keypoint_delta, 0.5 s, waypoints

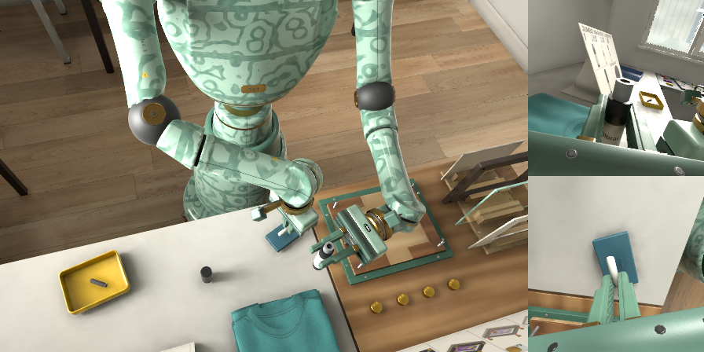R 120 891 389, 4 100 -1, -60 3 80, 8. L 163 773 276, -88 0 -48, -48 -1 88, 24. Base. Camera 945, 6 86 50, 100 -7 0

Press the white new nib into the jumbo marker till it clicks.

R398439448618447476643457469 L499500500512500479489500521 B500500500
